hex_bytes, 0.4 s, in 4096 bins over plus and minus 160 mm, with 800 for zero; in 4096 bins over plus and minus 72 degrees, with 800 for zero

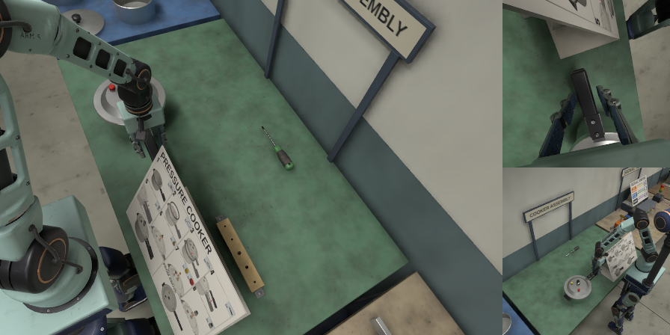R -208 777 498, 0 100 -1, -89 -1 -45, 50. Base. Camera 1767, 9 86 50, 99 -10 0

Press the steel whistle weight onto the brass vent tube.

7FD800809800800800D09800800800
